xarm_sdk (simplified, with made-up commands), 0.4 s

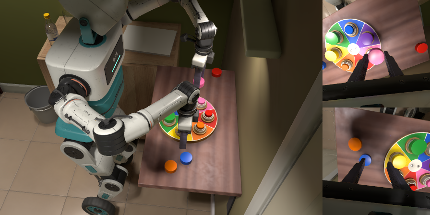R 455 -169 91, 0 0 -100, -12 99 0, 67. L 470 101 140, -1 1 -100, 16 99 1, 48. Base. Camera 527 -854 1094, -14 62 -77, 97 22 0
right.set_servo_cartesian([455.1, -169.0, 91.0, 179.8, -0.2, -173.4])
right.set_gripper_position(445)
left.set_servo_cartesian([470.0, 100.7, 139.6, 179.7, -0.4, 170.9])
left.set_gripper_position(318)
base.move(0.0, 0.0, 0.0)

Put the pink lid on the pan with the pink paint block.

right.set_servo_cartesian([479.1, -206.3, 65.6, 180.0, 0.0, -173.4])
left.set_servo_cartesian([493.8, 72.3, 117.1, 179.7, -0.2, 184.6])
left.set_gripper_position(259)
